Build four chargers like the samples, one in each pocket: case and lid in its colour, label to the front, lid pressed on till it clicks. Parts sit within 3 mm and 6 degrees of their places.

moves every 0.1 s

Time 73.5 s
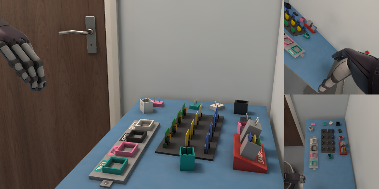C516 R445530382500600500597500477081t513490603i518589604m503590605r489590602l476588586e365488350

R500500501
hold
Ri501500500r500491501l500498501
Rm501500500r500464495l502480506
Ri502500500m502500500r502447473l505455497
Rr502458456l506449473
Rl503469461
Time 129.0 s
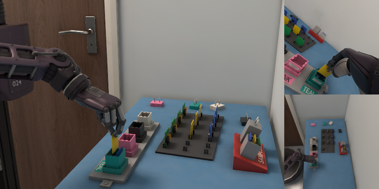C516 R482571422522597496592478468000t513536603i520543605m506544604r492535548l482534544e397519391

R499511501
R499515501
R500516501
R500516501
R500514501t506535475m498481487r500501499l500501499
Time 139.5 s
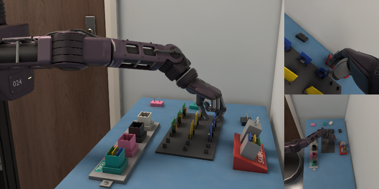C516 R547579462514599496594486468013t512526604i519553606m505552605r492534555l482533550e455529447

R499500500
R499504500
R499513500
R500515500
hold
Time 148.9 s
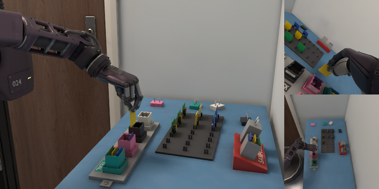C516 R490565443520598495594479472000t513537603i519545605m505545604r492533549l482534544e418508403

R485516494499500500500
R494513498
hold
R500502501r500501499l500501499
hold
hold
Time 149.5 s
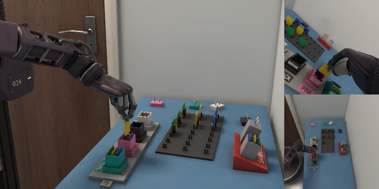C516 R488569442520598494594479472000t513537603i519545605m505545604r492535547l482535543e415512400

R500502501501499501500r499501500
R499504501503498501500
R499505501504498501500
R499505502503498501500
R499507502502499501500
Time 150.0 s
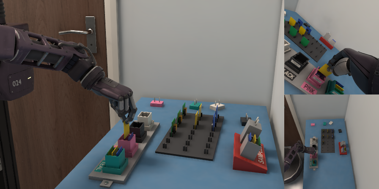C516 R488572442519598499595482474000t513537603i519545605m505545604r491536547l481535543e414513399

R499510501
R500514501e503505500
R500516501
R500516501
R500514501
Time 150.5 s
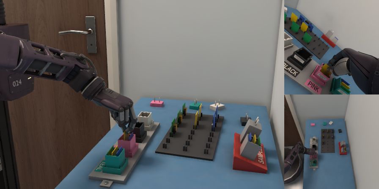C516 R488579442518598499595482474000t513537603i519545605m505545604r491536547l481535543e416517399

R500509501
hold
hold
R499499501
hold
hold
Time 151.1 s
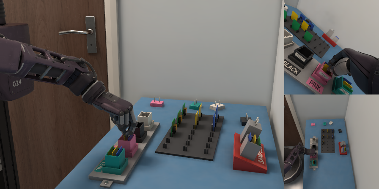C516 R488581442518598499595482474000t513537603i519545605m505545604r491536547l481535543e416518399

R500499501t502521489i498488494m499489494
Rt501500500i500499500m500499500
R500498501t500498500i500502500m501502500
R500497501t500497500i499504500m502504500
R500495501i499503500
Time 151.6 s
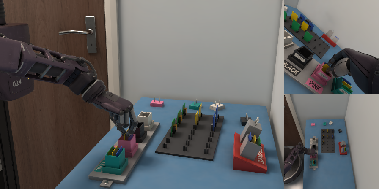C516 R488580442518598499595482474002t513533604i520547605m505548605r491536547l481535543e416518399

R500494501
R499491501t500498500m501500500r500499502l500500501
R501488503t500494500i500504500m500503500r500498505l501498503
R511482510m500504501r500500504l500499503
R522478520499501501500r500500502l501498505e523479521
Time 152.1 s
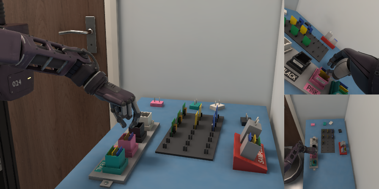C516 R490574444518598499595482473012t512528604i519552605m505552605r491535551l482534546e417515400

R534482530499502502500r500500502l500500503
R541489536498503502500l500500502
R544498538499503502500t500499501r500500502l500500501
R543503537499503501500r500500502l500500501
R542510536499502501500e538508544
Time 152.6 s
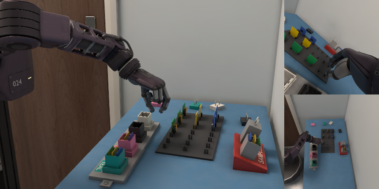C516 R508571459514599497594485470014t512526605i520552605m505552606r491534554l482533549e437511418

R539515534499502501500r500500502l501500501
R529519525
R517519516499501500500
R507513507l500499501
hold
